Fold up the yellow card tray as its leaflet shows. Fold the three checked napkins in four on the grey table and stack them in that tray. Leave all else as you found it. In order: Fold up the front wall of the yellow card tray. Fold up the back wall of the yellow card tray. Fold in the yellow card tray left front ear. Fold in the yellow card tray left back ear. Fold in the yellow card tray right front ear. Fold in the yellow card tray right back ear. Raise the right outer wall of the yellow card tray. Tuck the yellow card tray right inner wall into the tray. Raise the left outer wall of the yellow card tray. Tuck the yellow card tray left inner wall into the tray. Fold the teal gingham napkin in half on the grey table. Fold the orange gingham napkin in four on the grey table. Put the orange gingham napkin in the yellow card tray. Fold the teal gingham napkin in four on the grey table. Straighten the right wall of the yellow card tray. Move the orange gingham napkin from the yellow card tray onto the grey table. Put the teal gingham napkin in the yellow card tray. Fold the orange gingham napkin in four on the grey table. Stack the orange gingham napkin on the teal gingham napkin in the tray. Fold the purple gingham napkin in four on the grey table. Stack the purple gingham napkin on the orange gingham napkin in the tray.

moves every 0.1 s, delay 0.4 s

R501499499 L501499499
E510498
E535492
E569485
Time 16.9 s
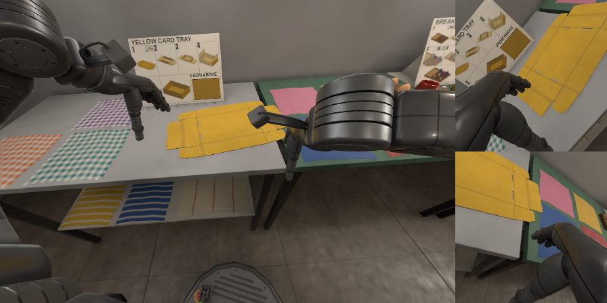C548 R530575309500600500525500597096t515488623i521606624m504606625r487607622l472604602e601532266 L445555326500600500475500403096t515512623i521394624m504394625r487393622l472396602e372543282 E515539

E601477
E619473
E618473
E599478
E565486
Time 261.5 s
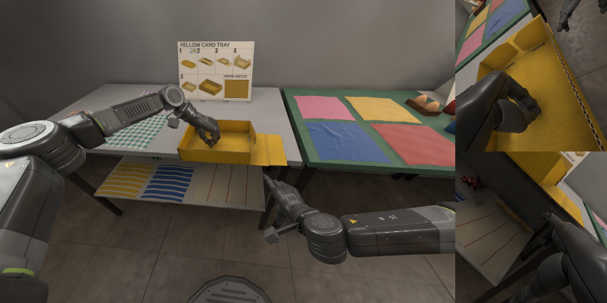C545 R532625308495596527485473595096t515488623i527643597m504606625r488607622l472604602e613561265 L475602360501600501400501492000t513453622i521453624m505449624r488449621l472447609e402551301 E506536

R500499506
R501498511 Lt507471483m499509496
R501497516 Lt505478487i499512494m499507497
R501496517 Lt504486493i500507497m499504499
R500495516 Lt503494496i502502499m500501500
R499494513 Lt504502500i505497502m500498502
R499492508 Lt501504500i502496502
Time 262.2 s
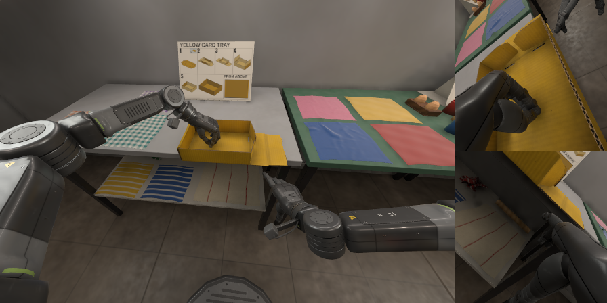C545 R532625311495596527485473595096t515488623i527643597m504606625r488607622l472604602e613561265 L475602360501600501400501492000t512453622i521453624m504449624r488449621l472447609e402551301 E506536

R501491503 Lm499497502
R502490500e503491498 Lt503488495i500502499m500501500
R502489499 Lt505474488i499509495m500504498
R501488500i499501499 Lt507468483i498513493m501507497
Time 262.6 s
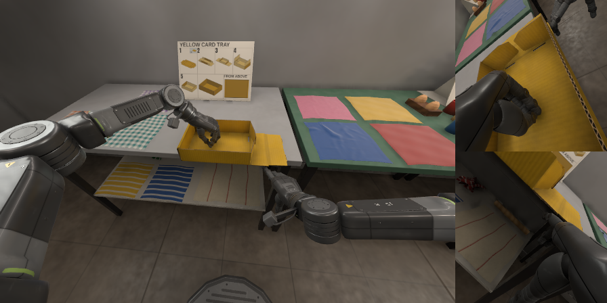C545 R532623316495596527485473595096t515488623i527643597m504606625r488607622l472604602e613559266 L475602360501600501400501492000t512457622i522454624m503450624r488449621l472447609e402551301 E506536

R500487500i499502498 L496512497i497510494
R499486500i498504496 Lt505478487i497508495
R498487500i498505494 L496512498i499512494
R497488500i498506492 Lt507480489i501510495
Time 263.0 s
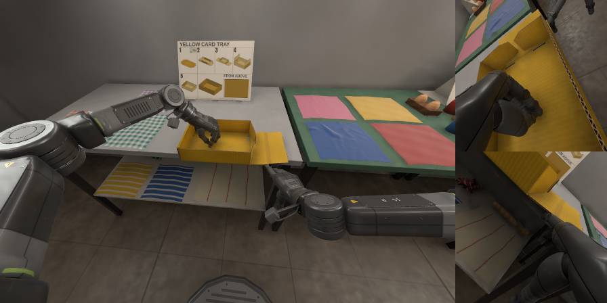C545 R533620316495596527485473595096t515488623i527642598m504606625r488607622l472604602e613556265 L475602360501600501400501492000t513452620i524458622m503450623r488449621l472447609e401551301 E506536

R496487501i499504494 L496513499i500510495m503508497
R495487501i502504494 Lt506483491i500508495m502506498
R495488501i504504494 Lt504491497i501504497m502504500
R494489500i505504494 Lt502499501i501500499m501502501
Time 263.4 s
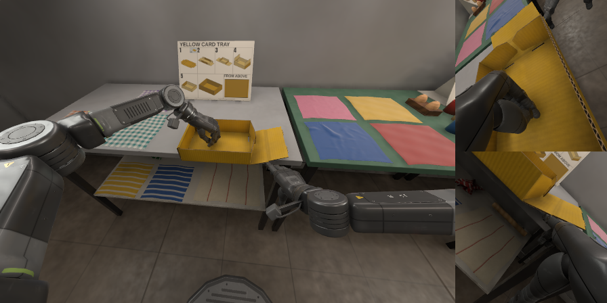C545 R533615316495596526485473595096t515488623i525643597m504606625r488607622l472604602e614554265 L475602359501600502400501492000t512446618i519458621m502450623r488449621l472447609e401551301 E506536

R493489500i505504494e495492505 Lt500507504i501496501m501500502
R493490500 Lt498512505i500493503m500498503
R493491500i502504494 Lt498511504i501494503
R492492500i500505494 Li502495503
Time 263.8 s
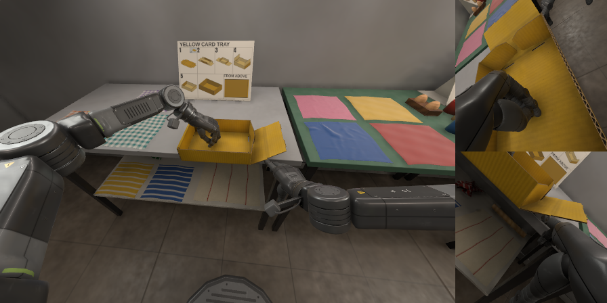C545 R531611317495596526485473595096t515488623i527642599m504606625r488607622l472604602e613552266 L475602360501600502400501492000t514445619i522457621m503450623r488449621l472447609e401551301 E506536

R492492501i498505494 L497514498t497511503
R491493501i497505494 Li503495503m499498503
R492494501i498504494 L496513498
R494496500i501504494 Lt496510502i504493503
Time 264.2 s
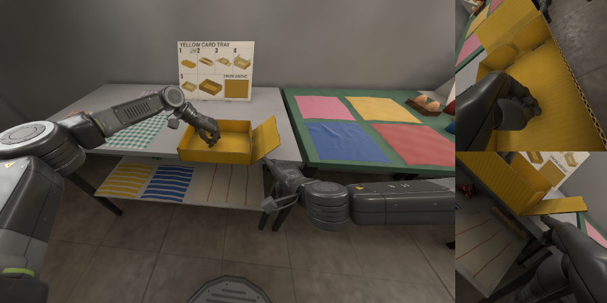C545 R529609317495596526485473595096t515488623i528642599m504606625r488607622l472604602e611549268 L475602360501600502400501492000t514446620i522455622m503450623r488449621l472447609e401551301 E506536

R497498500i505504494 Li504493503
Ri509504494 Lt495510502
Ri512503494 Lm499496503
Ri512503494 Li505492503
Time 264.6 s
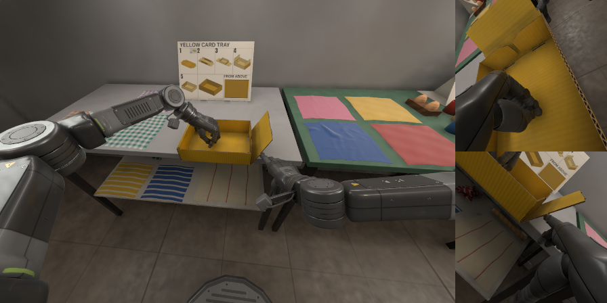C545 R526606317495596527485473595096t515488623i523645596m504606625r488607622l472604602e609548270 L475602360501600502400501492000t514448619i523456623m503451623r488449621l472447609e401551301 E506536

Ri511503494 Lt494509502
R497499499i506503494
R496498500i500504494
R494497500i493504494
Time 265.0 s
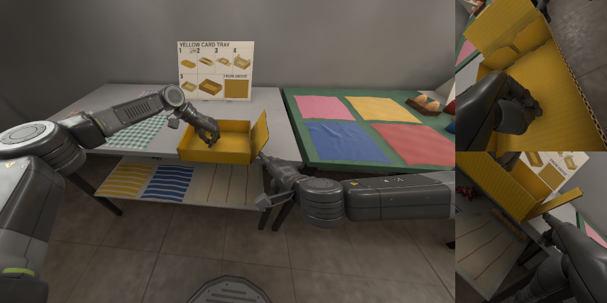C545 R526606317495596527486473595096t515488623i529646594m504606625r488607622l472604602e608548271 L475602360501600502400501492000t514449618i523457623m503451623r488449621l472447609e401551301 E506536

R493496501i489504493
R492497500i489504494
R493497501i492504493
R493498501i501503495
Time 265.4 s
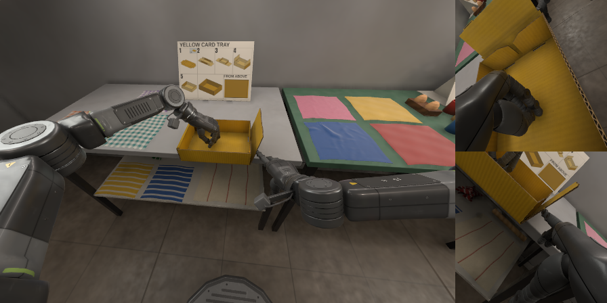C545 R525606317495596527485473595096t515488623i532648592m504606625r488607622l472604602e608548271 L475602360501600502400501492000t514450618i523457622m503452623r488449621l472447609e401551301 E506536

R493498501i512499502
R492498500i511495508
R492499500i510490513 Lm499495504
R493499500i510489513e494497505
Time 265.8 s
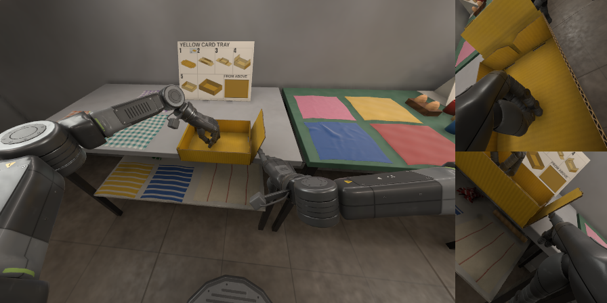C545 R523605317495596527485473595096t515488623i517650587m504606625r488607622l472604602e606548273 L475602360501600502400501492000t514450618i523457622m503452623r488449621l472447609e402551301 E506536

R493501500i510488513e495497505
R494502499i510488512e496498504
R500501499499499500500i510488512e502502498
R501501499499499499500i510487512
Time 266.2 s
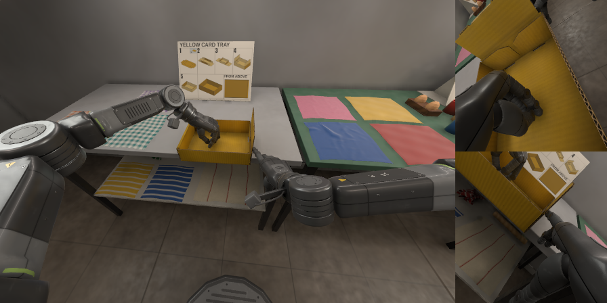C545 R520604318495596528486472595096t515488623i525648592m504606625r488607622l472604602e604548275 L475602360501600502400501492000t514450618i524457622m503452623r488449621l472447609e402551301 E506536

Ri508487512 Li504491504
Ri504489510 Lm498494504
Ri501490510 Lt495508502
Ri498491509
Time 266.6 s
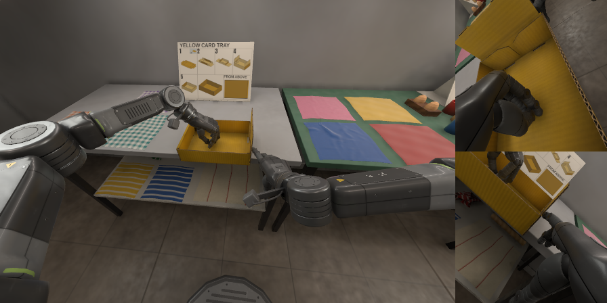C545 R520603319494595530488470595096t515488623i529644596m504606625r488607622l472604602e603547276 L475602360501600502400501492000t514450618i523457622m503452623r488449621l472447609e402551301 E506536

R502507496497497497500i496491508
R509512494495495496500i496493507
R515516493495495496500
R515512497i501499502
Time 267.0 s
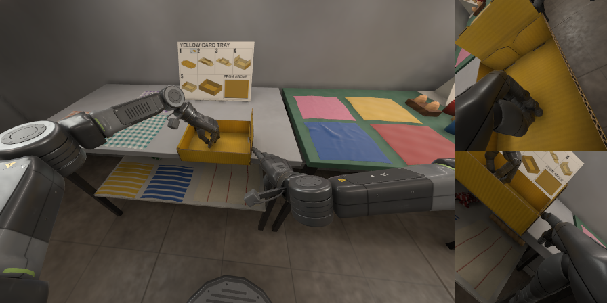C545 R520603319494595530488469594096t515488623i529643598m504606625r488607622l472604602e604548276 L475602360501600502400501492000t513451618i523457623m503452623r488449621l472447609e402551301 E506536

R513508498i504507493
R510507499i507510488
R509508499i508509489
R508509499i506508489
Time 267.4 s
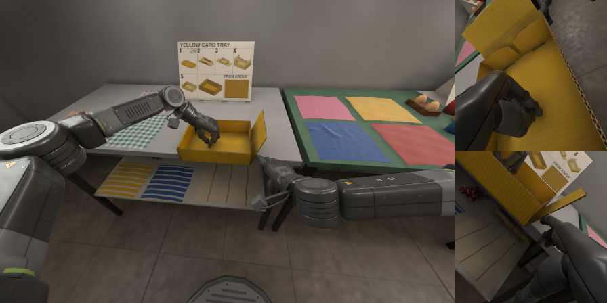C545 R525607317496596526483474595096t515488623i524636604m504606625r488607622l472604602e607548273 L475602360501600502400501492000t513451618i523457623m503452623r488449621l472447609e402551301 E506536

R507509499i502505492
R506508500i496501498
R505506496i494500501e504501495
R504504487i496499501e505500494
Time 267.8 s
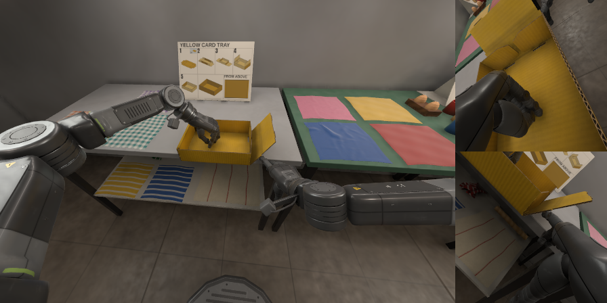C545 R529610316496597526482474595096t515488623i531647593m504606625r488607622l472604602e611550269 L475602360501600502400501492000t513451618i523457623m503452623r488449621l472447609e402551301 E506536

R504503480i499499501
R505503477i500496505
R504502481
hold
